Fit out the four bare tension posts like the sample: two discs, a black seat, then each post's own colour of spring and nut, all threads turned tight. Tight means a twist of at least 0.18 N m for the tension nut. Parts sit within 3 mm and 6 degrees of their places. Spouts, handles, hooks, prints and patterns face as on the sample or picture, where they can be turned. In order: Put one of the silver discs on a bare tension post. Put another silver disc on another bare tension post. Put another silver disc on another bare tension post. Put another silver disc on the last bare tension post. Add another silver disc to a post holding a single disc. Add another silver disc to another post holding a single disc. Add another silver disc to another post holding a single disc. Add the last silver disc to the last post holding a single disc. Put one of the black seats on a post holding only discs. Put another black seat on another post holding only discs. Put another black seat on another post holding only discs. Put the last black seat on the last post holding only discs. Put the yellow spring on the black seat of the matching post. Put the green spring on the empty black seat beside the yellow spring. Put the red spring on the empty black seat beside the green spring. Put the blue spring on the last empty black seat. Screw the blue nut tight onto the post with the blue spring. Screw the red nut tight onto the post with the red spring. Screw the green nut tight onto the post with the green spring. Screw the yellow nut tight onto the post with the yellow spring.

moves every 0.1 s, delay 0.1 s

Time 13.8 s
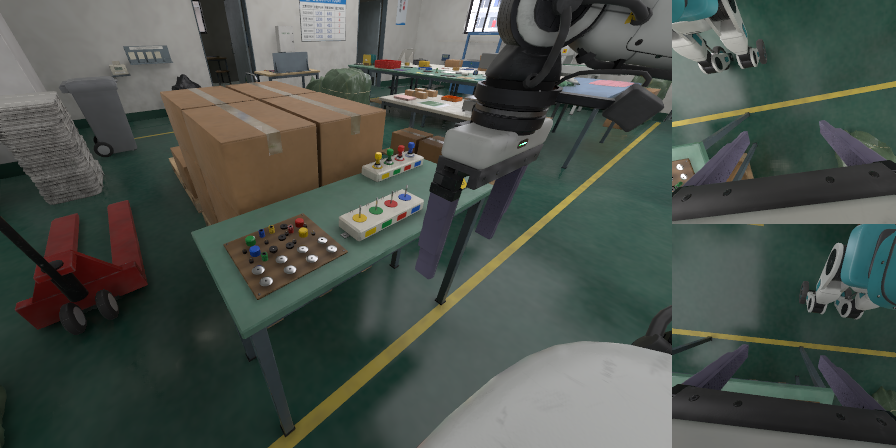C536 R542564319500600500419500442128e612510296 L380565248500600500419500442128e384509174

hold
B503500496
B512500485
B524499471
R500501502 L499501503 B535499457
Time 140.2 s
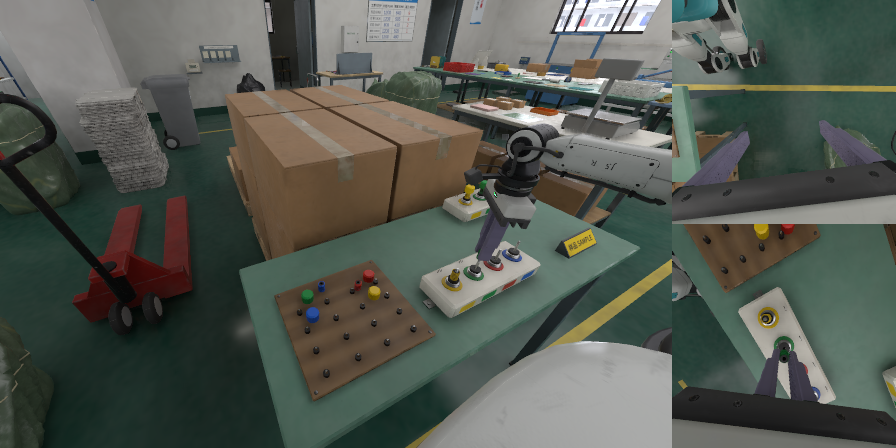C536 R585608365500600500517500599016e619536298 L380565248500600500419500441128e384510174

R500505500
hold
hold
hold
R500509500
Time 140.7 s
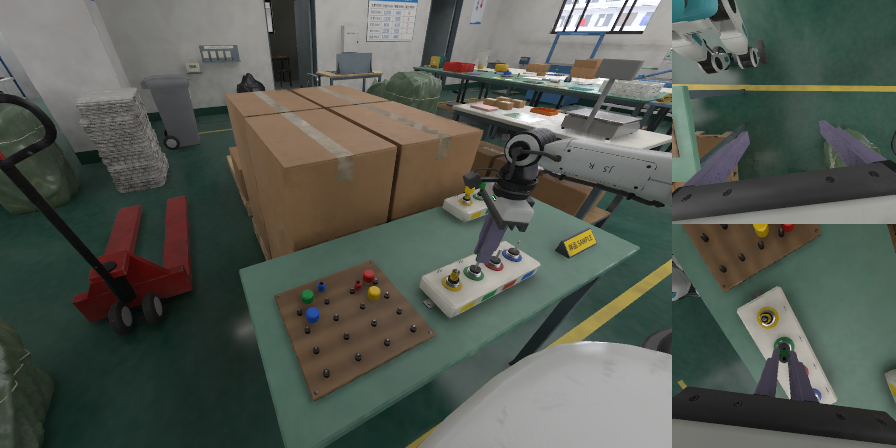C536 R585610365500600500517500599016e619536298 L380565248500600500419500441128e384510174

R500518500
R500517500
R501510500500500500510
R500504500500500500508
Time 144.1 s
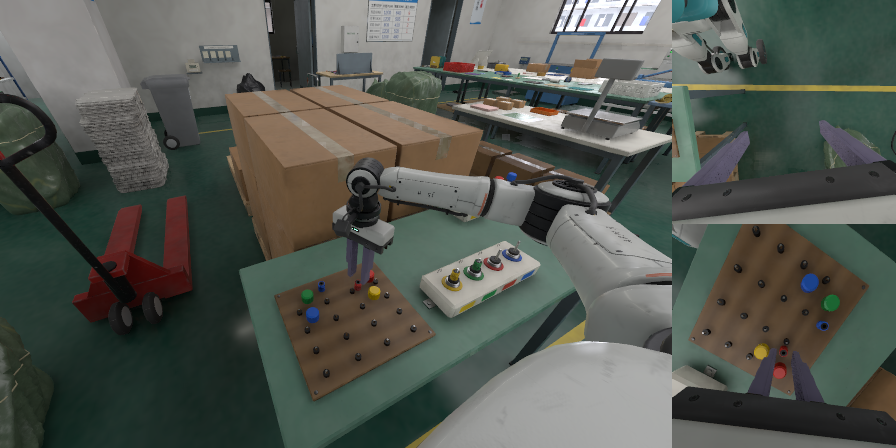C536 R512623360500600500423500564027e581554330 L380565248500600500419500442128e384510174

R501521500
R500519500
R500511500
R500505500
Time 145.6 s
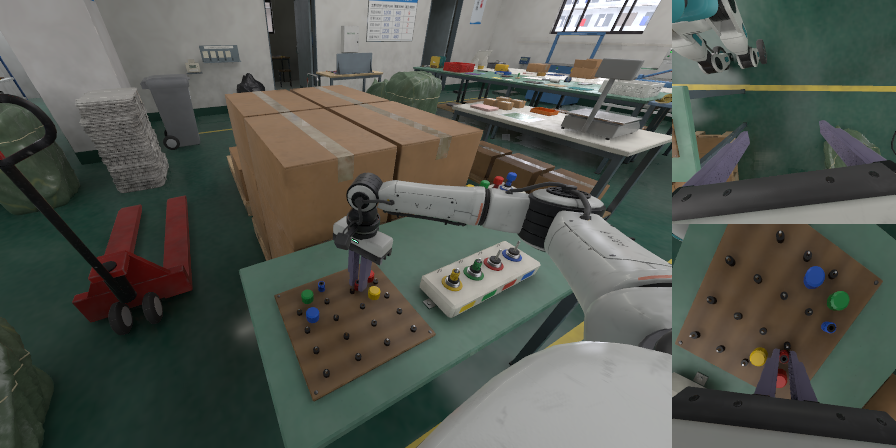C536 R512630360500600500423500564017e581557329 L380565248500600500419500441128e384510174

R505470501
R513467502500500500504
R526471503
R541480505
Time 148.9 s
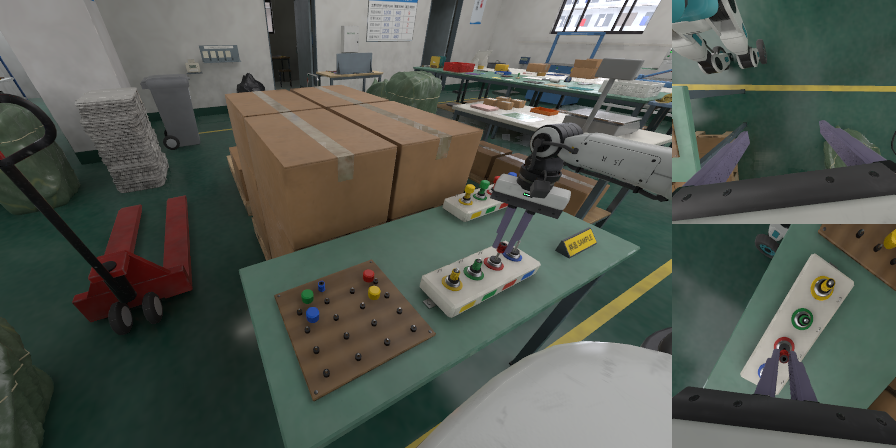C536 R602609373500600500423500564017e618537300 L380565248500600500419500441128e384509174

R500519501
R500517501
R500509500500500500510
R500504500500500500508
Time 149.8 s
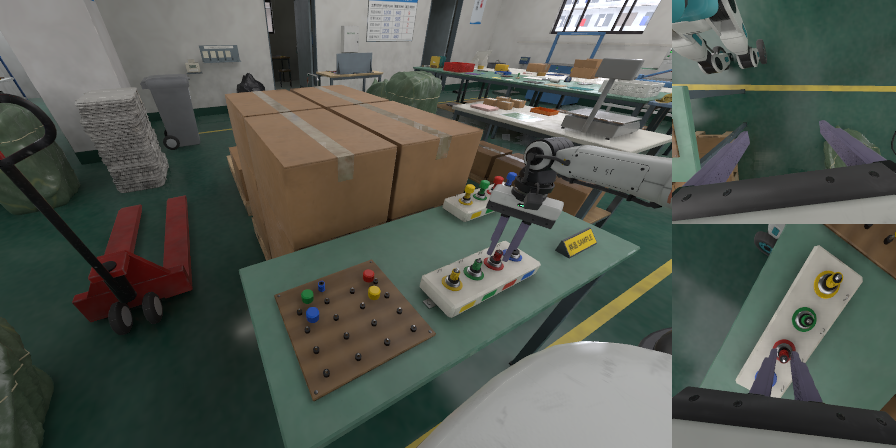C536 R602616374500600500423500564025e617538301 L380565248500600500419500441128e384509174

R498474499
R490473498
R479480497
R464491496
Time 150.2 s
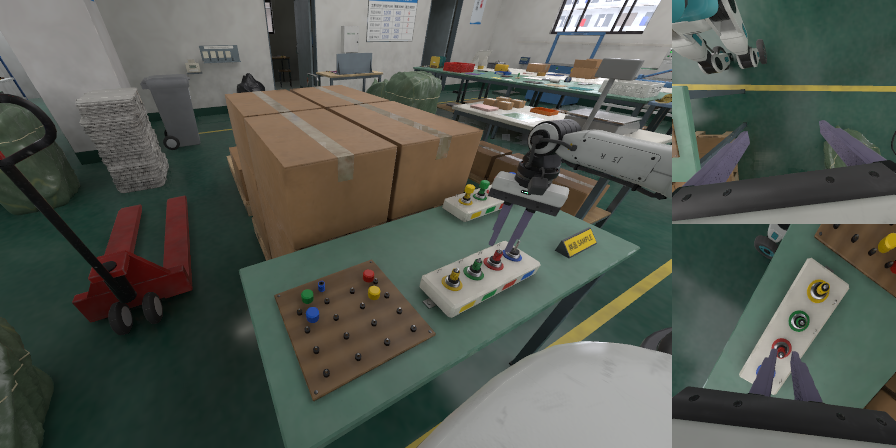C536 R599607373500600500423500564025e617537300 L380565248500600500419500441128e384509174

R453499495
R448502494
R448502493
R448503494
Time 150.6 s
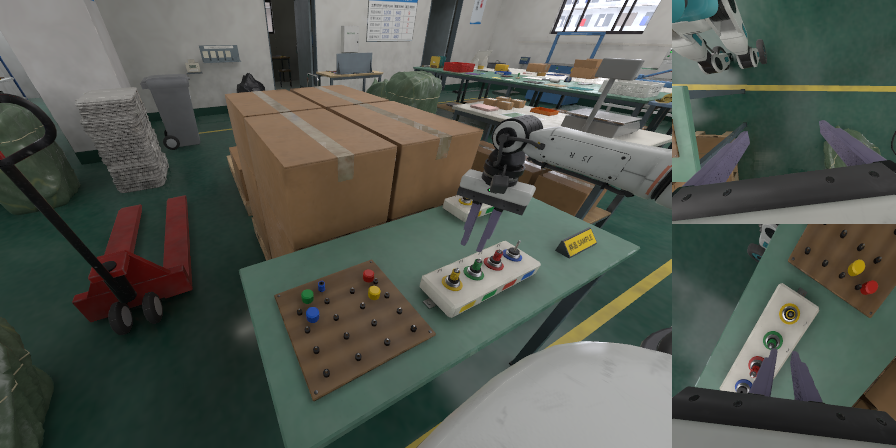C536 R578606370501600500423500564025e615538304 L380565248500600500419500441128e384509174

R449504494
R449507494
R449509494
R449509494e478508522
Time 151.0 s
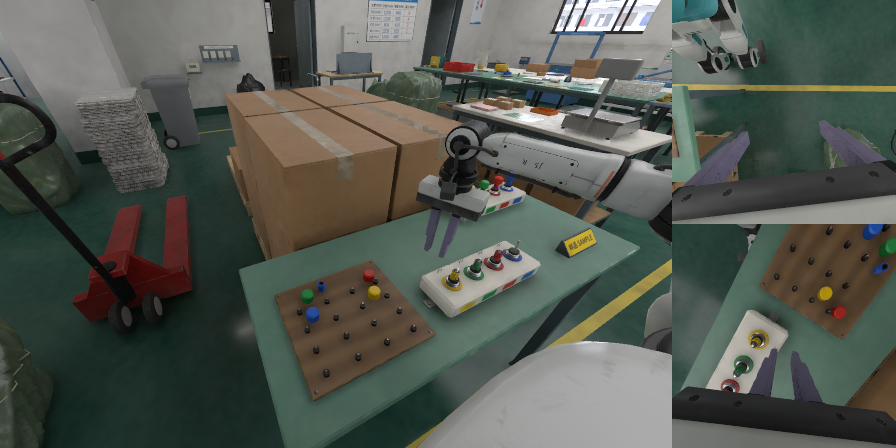C536 R555608367501600500423500564025e608543312 L380565248500600500419500441128e384509174

R449509494e475507522
R449509494
R449510494
R449510494
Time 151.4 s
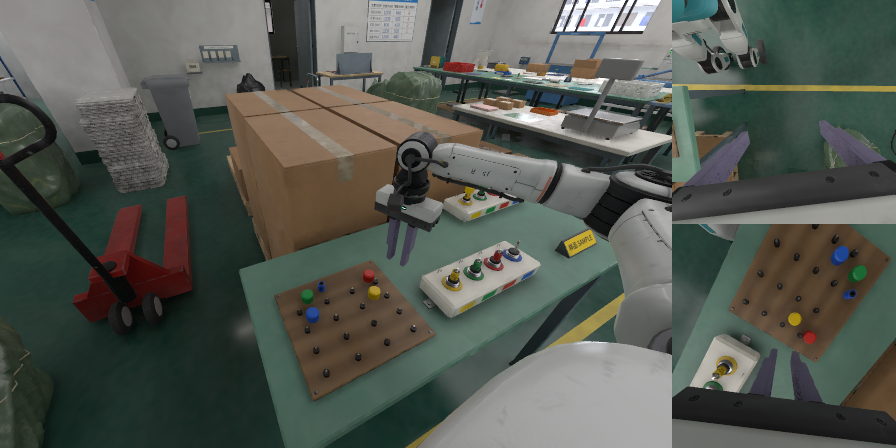C536 R532612364500600500423500564025e597547322 L380565248500600500419500441128e384510174

R449510494
R450509494
R450509494
R449509494
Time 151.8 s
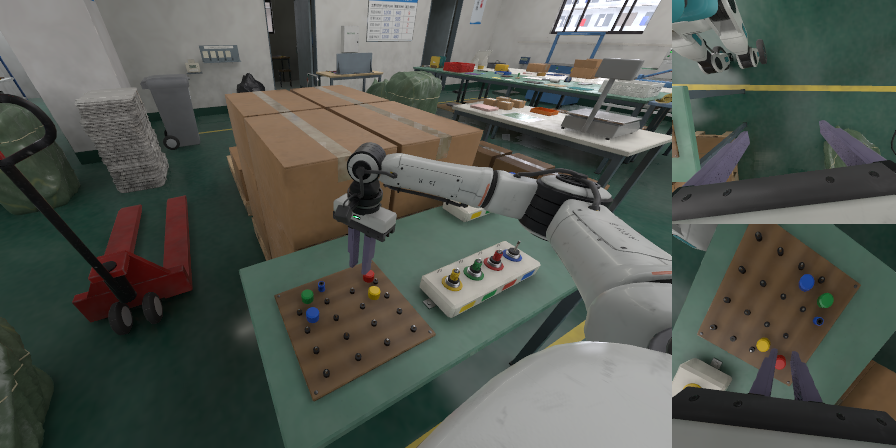C536 R510617361500600500423501564025e580552330 L380565248500600500419500441128e384509174

R451510494
R462511496
R475511497
R488508499
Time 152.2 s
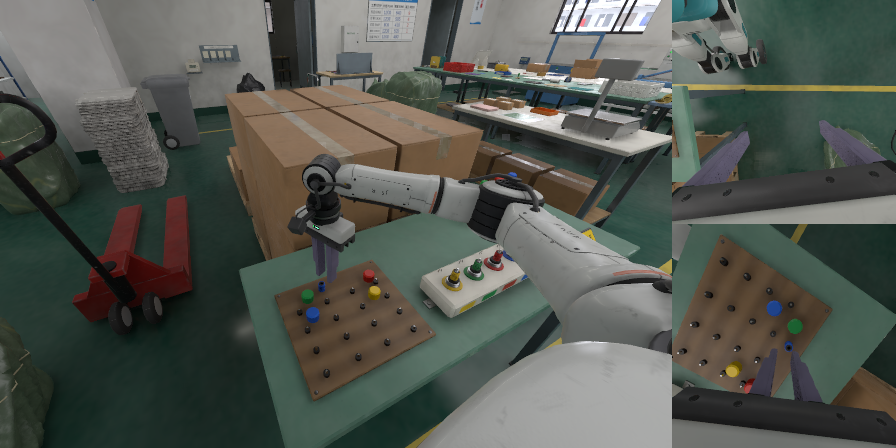C536 R491621359501600499423501564025e563556334 L380565248500600500419500441128e384509174

hold
hold
hold
hold
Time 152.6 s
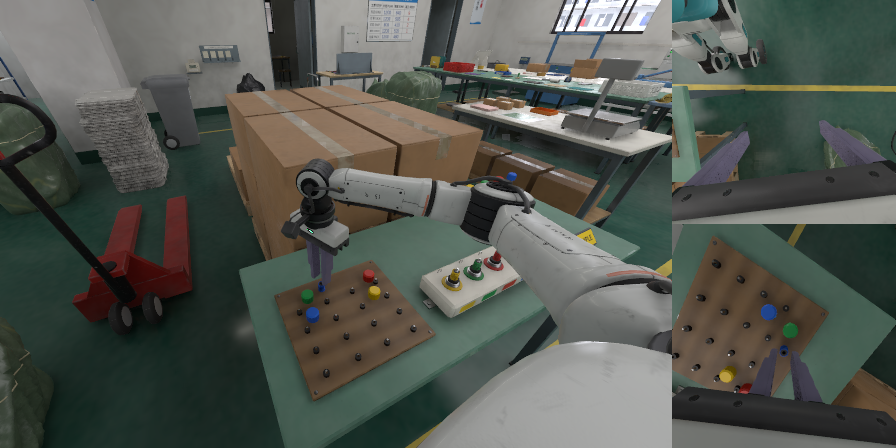C536 R489623359500600500423500564025e560557334 L380565248500600500419500442128e384510174

R500511499
R500520499
R500518500
R500510501
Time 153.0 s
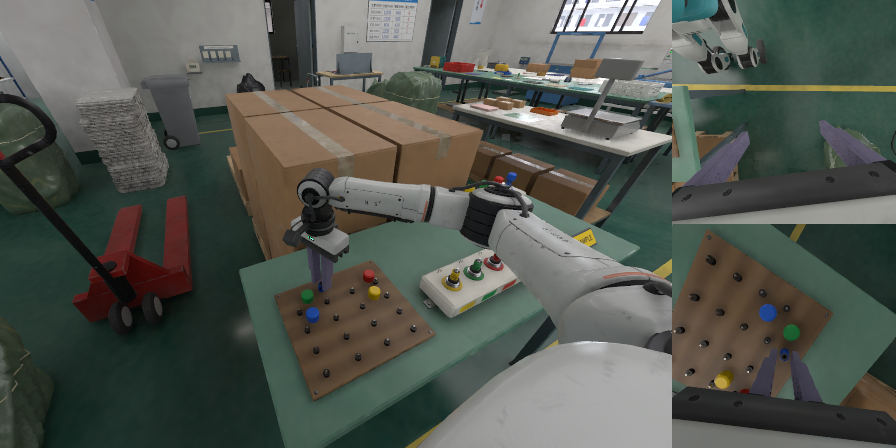C536 R489628358500600500423500564025e560559334 L380565248500600500419500441128e384510174

R500505500
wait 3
R500500500500500500487
hold
hold
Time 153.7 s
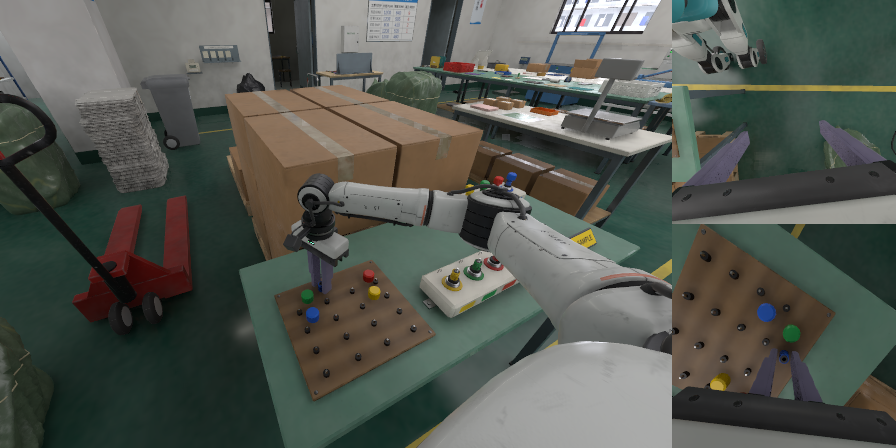C536 R489630359500600500423500564025e560560334 L380565248500600500419500441128e384510174

hold
hold
hold
R500492500500500500493
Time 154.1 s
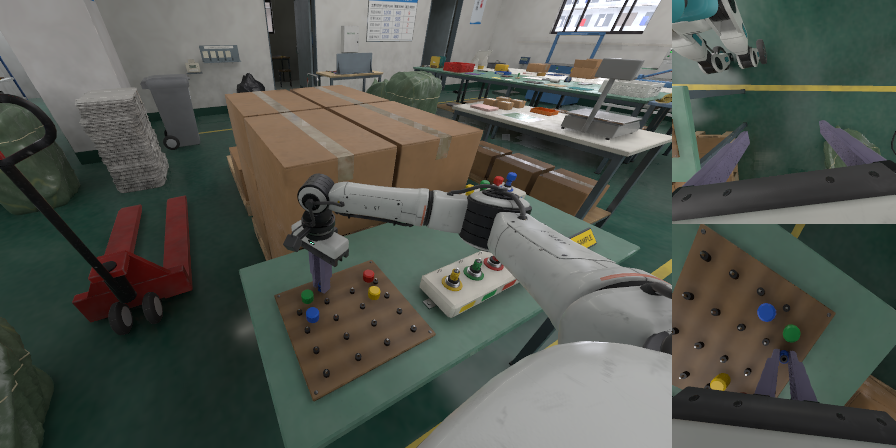C536 R489630359500600500423500564017e560560334 L380565248500600500419500441128e384510174

R500478500500500500504
R506469501
R515469502
R528475504
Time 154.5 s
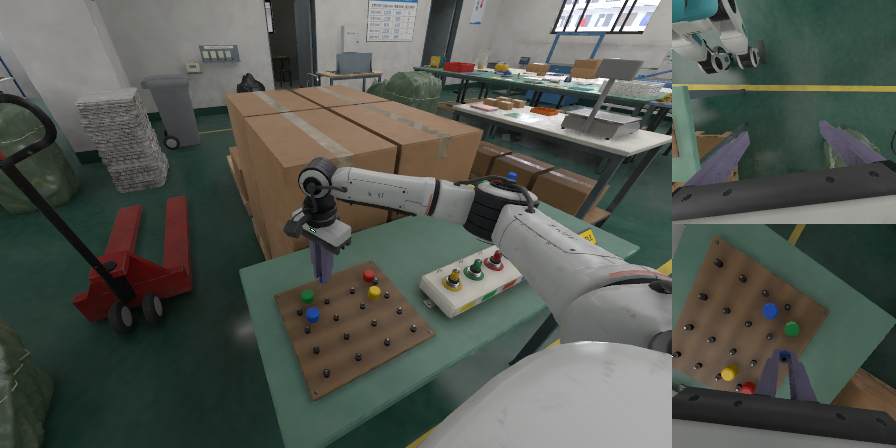C536 R491620359500600500423500564016e561557334 L380565248500600500419500441128e384510174

R542484508
R551491509
R554493509
R554493508
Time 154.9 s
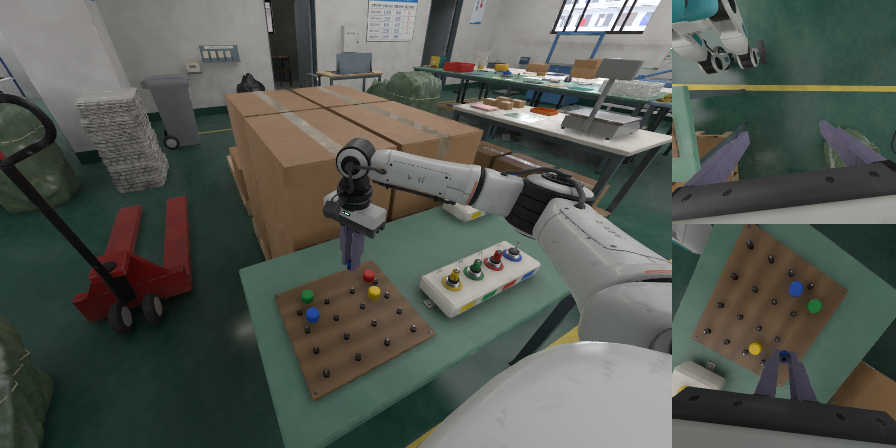C536 R510614362500600500423500564016e576552332 L380565248500600500419500442128e384510174

R554493508
R553492509
R553492509
R553493509
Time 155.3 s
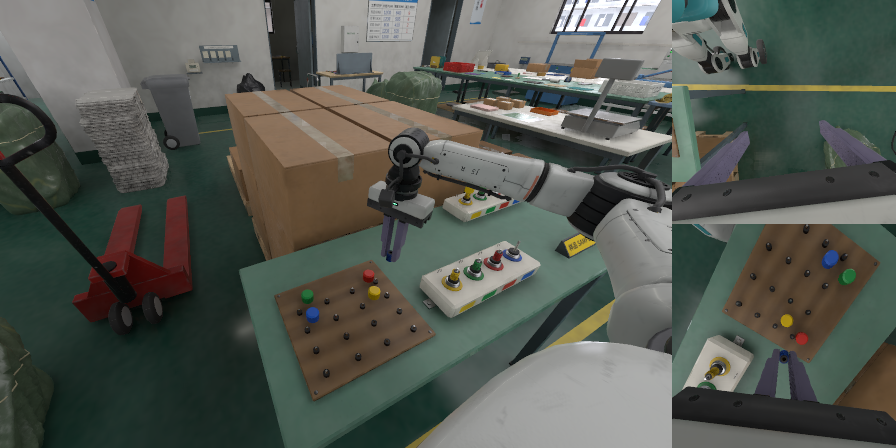C536 R534610367500600500423500564016e593548324 L380565248500600500419500441128e384510174

R554492509
R554492509
R554493509
R553493509
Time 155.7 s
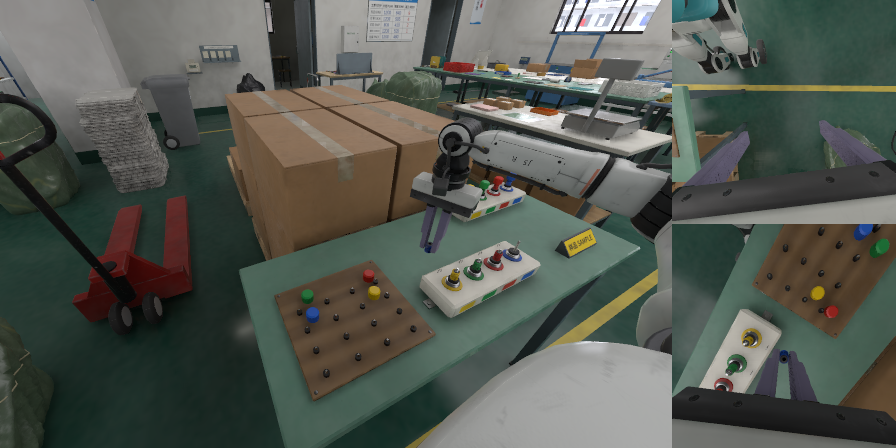C536 R558607371500600500423500564016e606544315 L380565248500600500419500441128e384510174

R553492509
R554494509
R554497509
R554499509
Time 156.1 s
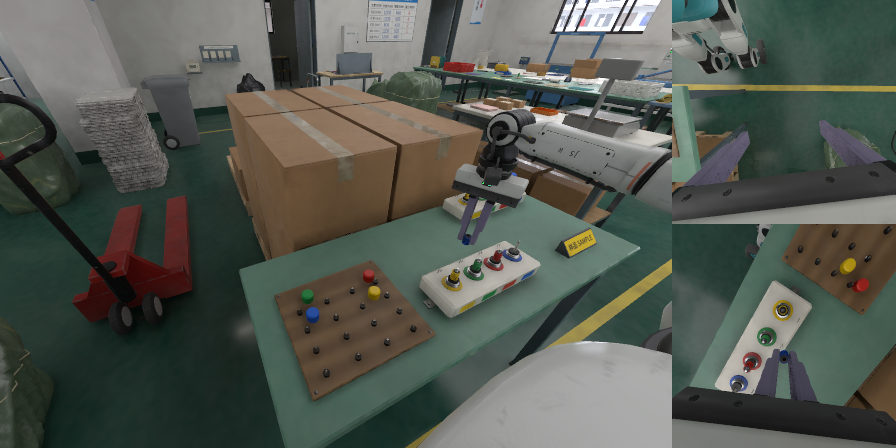C536 R582604375500600499423500564016e612540308 L380565248500600500419500441128e384510174

R554500510
R554501510
R553501509
R546503507
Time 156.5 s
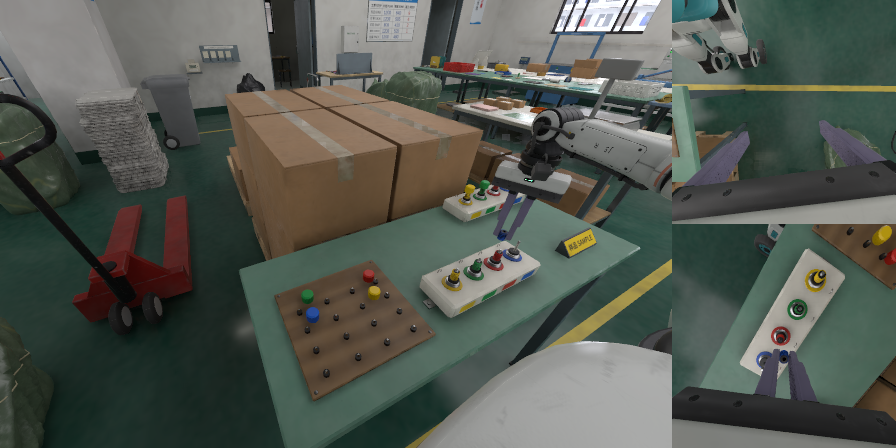C536 R606604380499600499423500564016e614539305 L380565248500600500419500441128e384510174

R532509506
R518510504
R507505502
hold
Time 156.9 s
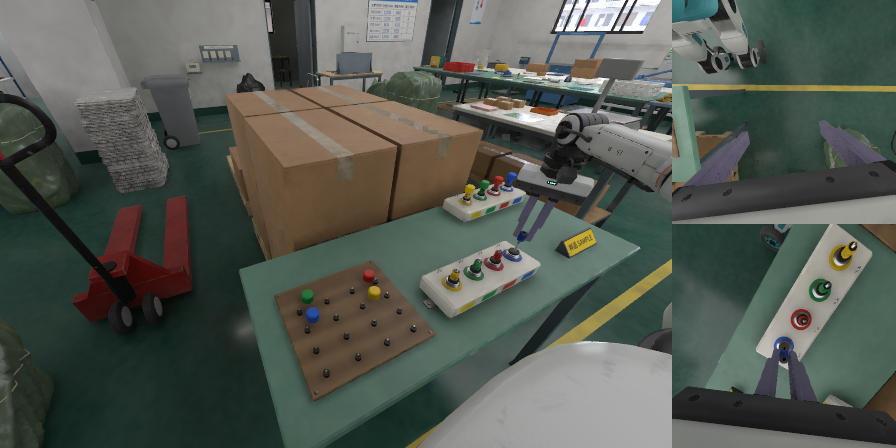C536 R618607382500600500423500564016e613540307 L380565248500600500419500441128e384510174

hold
hold
R500501500
R499502500
R499504500
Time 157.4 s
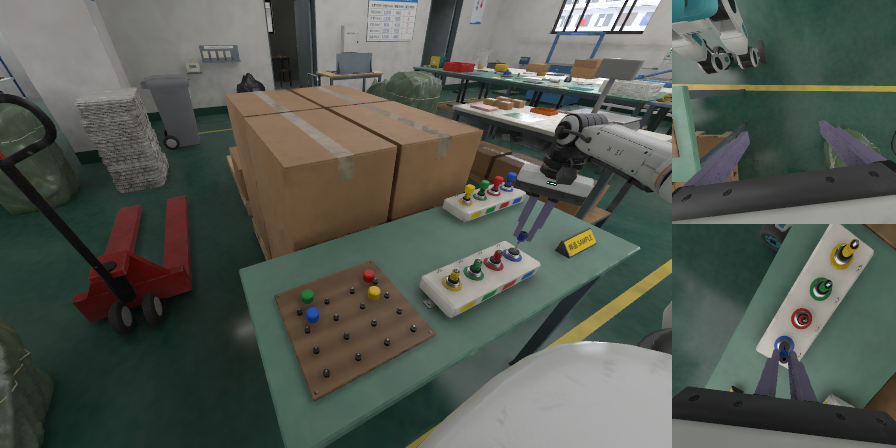C536 R618607382500600500423500564016e613540307 L380565248500600500419500441128e384510174

R500504500
R500504500
R500504500
R500503500
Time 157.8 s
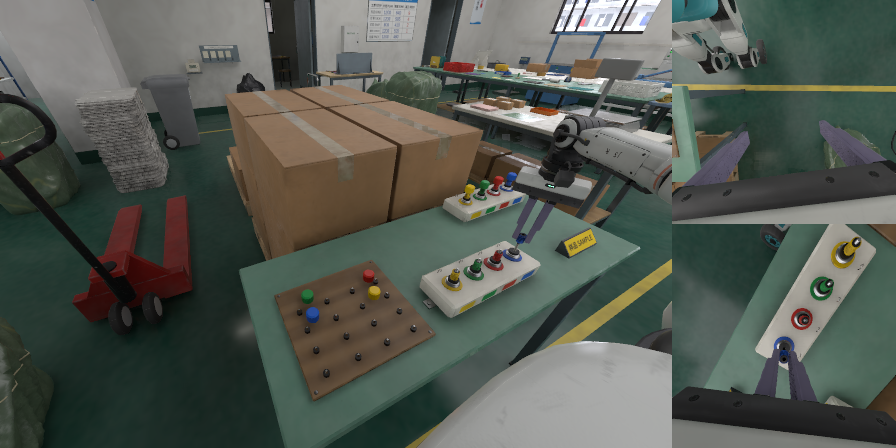C536 R618609382500600500423500564016e613540307 L380565248500600500419500441128e384510174

hold
hold
hold
R500510500
R500518500
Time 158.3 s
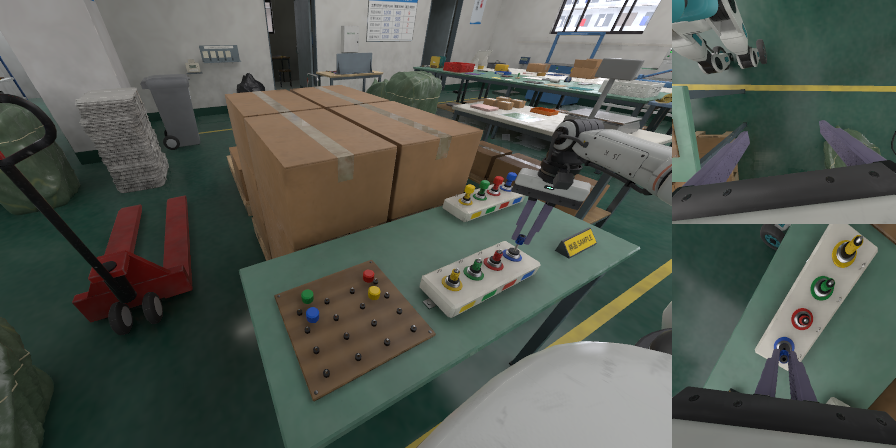C536 R618610382500600500423500564016e613540307 L380565248500600500419500441128e384510174

R500517500
R500510500500500500510
R500504500500500500508
hold
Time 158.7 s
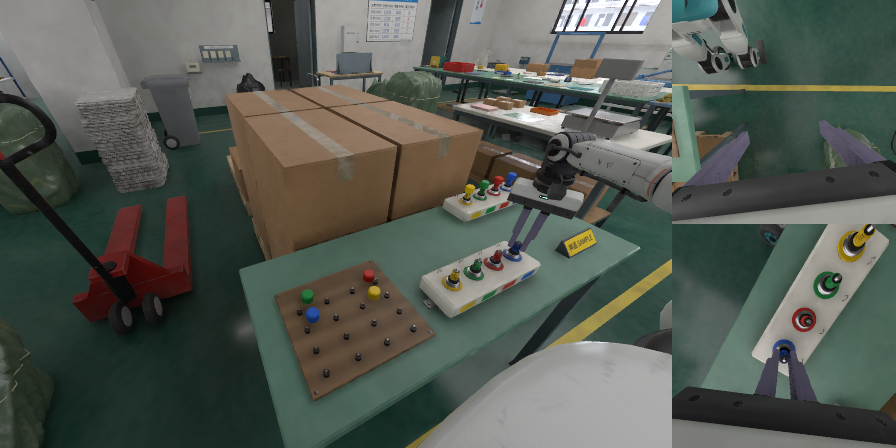C536 R618616382500600500423500564016e612541307 L380565248500600500419500442128e384510174

hold
hold
hold
hold
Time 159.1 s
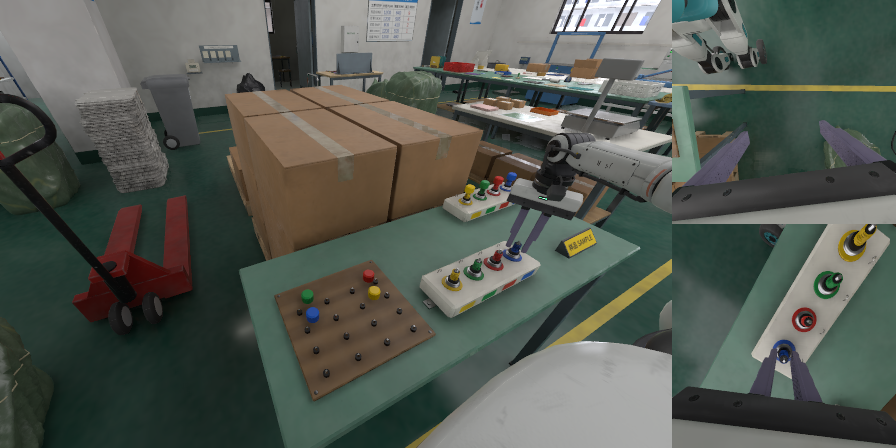C536 R618616382500600500423500564024e612541308 L380565248500600500419500441128e384510174

hold
R500486500
R498474500500500500513
R490474496501502500500
R478481493500503500500
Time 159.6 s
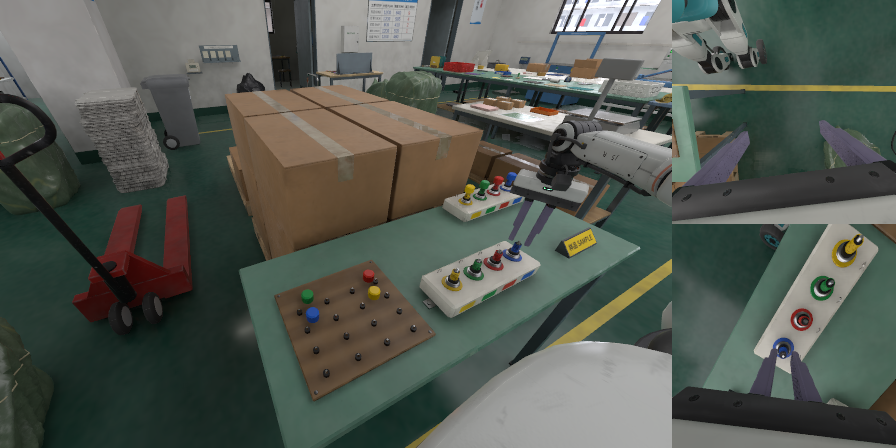C536 R617609382500600500423500564024e613540307 L380565248500600500419500441128e384510174

R464490489500504500500
R453498486500504500500
R450501483499504500500
R449501484499504501500
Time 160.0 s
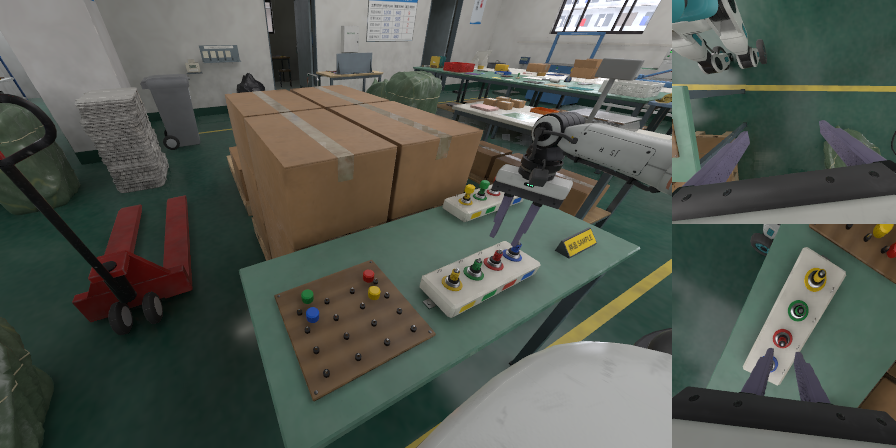C536 R600605376501600500427500568037e616537303 L380565248500600500419500441128e384509174

R449501484500504501500
R449502484500504501500
R449502484499505501500
R449501485499505501500
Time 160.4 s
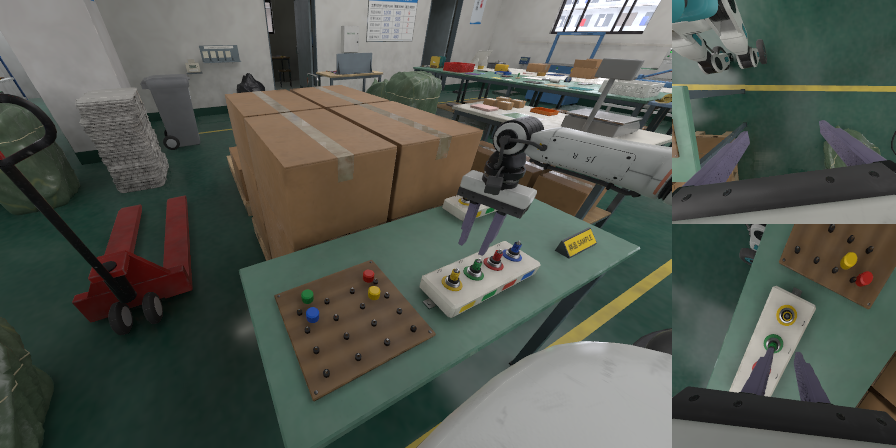C536 R578606369501600501432500573037e616537303 L380565248500600500419500441128e384510174

R449502484500504501500
R450503484500504501500
R450506485499504500500
R450509485499504500500
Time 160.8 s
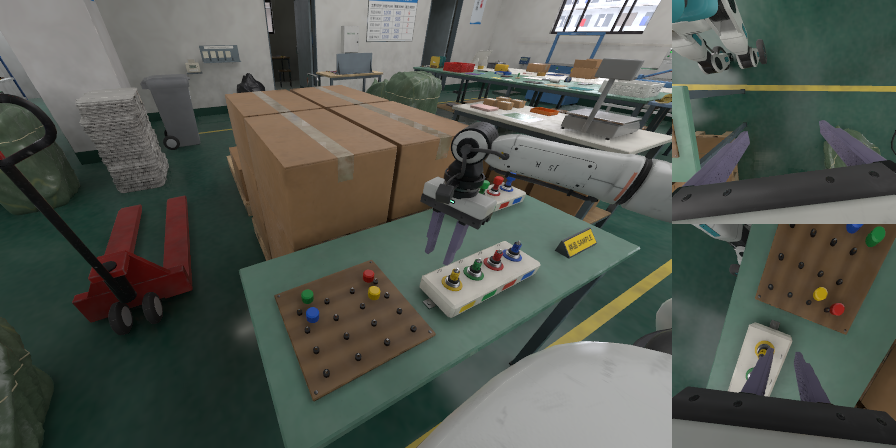C536 R556607361500600500437500578037e611541309 L380565248500600500419500441128e384510174

R450510485500504501500e479513521
R450509484500504501500e475511522
R450509484500504501500
R450510484500504500500
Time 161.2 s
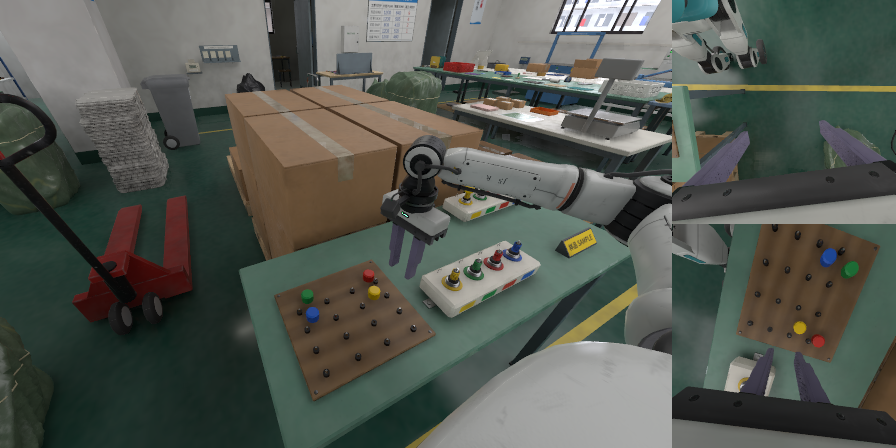C536 R533611354500600500442500581037e601547319 L380565248500600500419500441128e384509174

R451510484500504500500
R450509485500504501500
R450509485500505501500
R450510485500505500500
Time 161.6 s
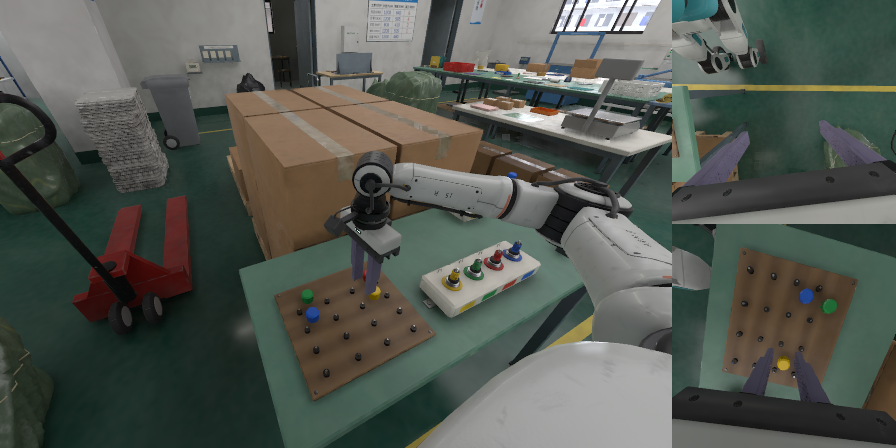C536 R511615347500600500447500585037e586554328 L380565248500600500419500441128e384509174

R451510484500504500500
R453510485500504501500
R463511489500504501500
R475512492500503501500
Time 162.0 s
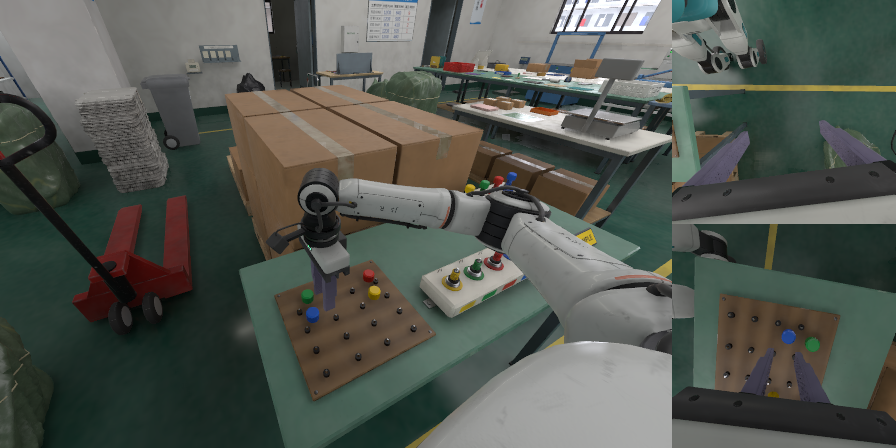C536 R490620340500600500453500588037e566560333 L380565248500600500419500441128e384509174

R488508496500502501500
hold
R500500500
hold
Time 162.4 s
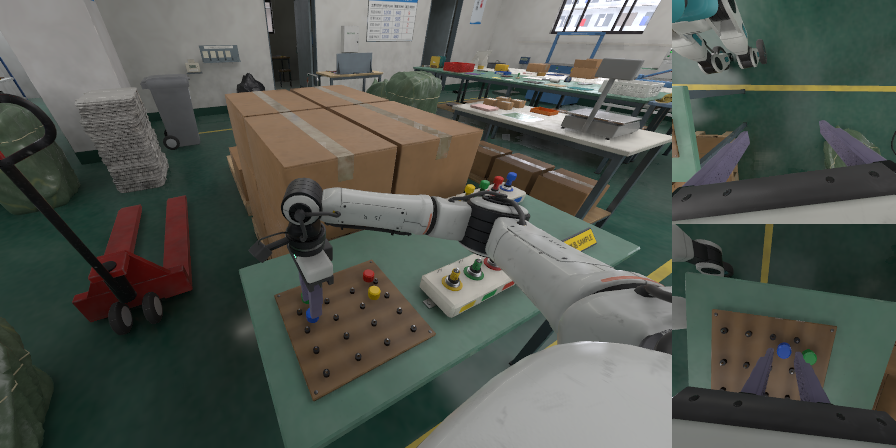C536 R485623338500600500456500590037e560562333 L380565248500600500419500442128e384509174

R500502500
R500511500
R500520500
R500518500
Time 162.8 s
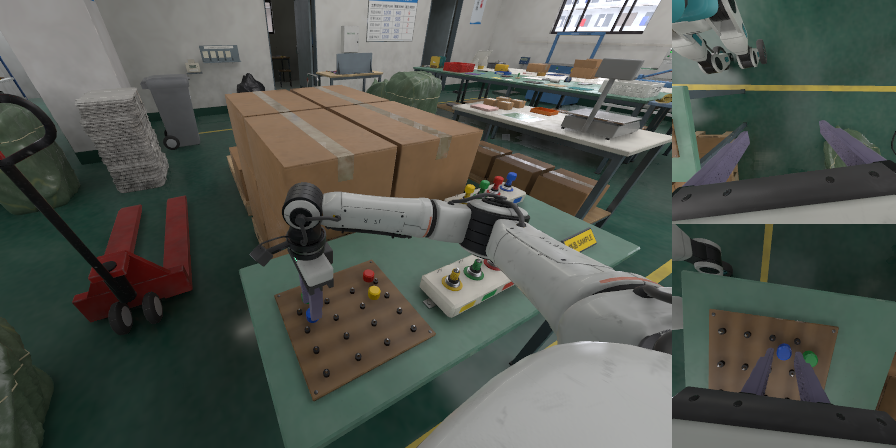C536 R485626338500600500455500589037e560563333 L380565248500600500419500441128e384509174

R500511500
R500505500
hold
hold
